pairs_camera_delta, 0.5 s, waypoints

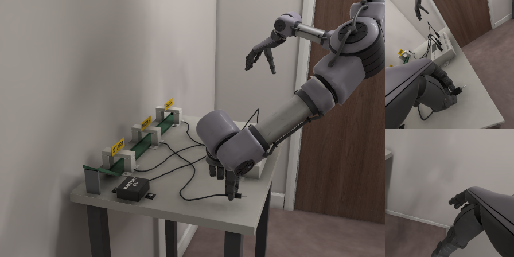R 277 -243 1749, 0 93 37, -81 -22 54, 96, tips 15 -12 123, 26 105 124, 5 106 125, -16 106 122, -40 102 103. L 92 152 1011, 4 93 36, -18 36 -91, 6, tips 15 -36 124, 21 -59 125, 5 -55 125, -12 -42 56, -28 -39 52. Base. Camera 556, 0 -93 -37

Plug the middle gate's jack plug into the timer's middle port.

R: position x=+0 y=+0 z=+0 | L: position x=+0 y=-8 z=-3 rotation rx=+0.1 ry=+0.0 rz=-0.1 grip=-6 thumb thumb_x=+2 thumb_y=-15 thumb_z=-6 index index_x=-1 index_y=+8 index_z=-3 middle middle_x=+0 middle_y=+8 middle_z=-3 ring ring_x=+0 ring_y=+0 ring_z=+0 little little_x=+0 little_y=+0 little_z=+0
